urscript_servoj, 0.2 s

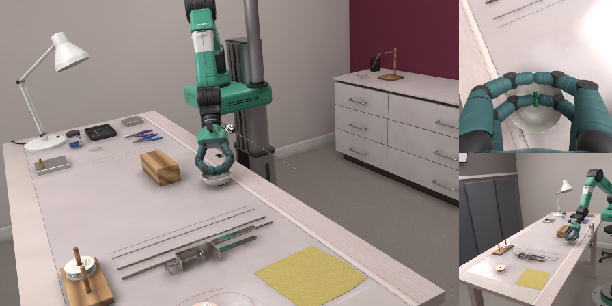R joints -64 49 109 0 -18 89, 335 564 40, 28 58 -76, 90 -43 1, 0, tips 18 -8 130, 18 5 130, -18 10 131, -18 -10 131. Torso joints 883. Camera 811 1710 568, -39 -85 -35, -89 45 -10
servoj([-1.1169, 0.8630, 1.9002, 0.0032, -0.3215, 1.5611])
rq_move(255)
set_thumb([0.018, -0.008, 0.130])
set_index([0.018, 0.005, 0.130])
set_middle([-0.018, 0.010, 0.131])
set_ring([-0.018, -0.010, 0.131])
set_torso([0.883])

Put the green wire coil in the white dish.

set_thumb([0.018, -0.010, 0.130])
set_index([0.018, 0.008, 0.130])
set_middle([-0.018, 0.011, 0.130])
set_ring([-0.018, -0.011, 0.130])
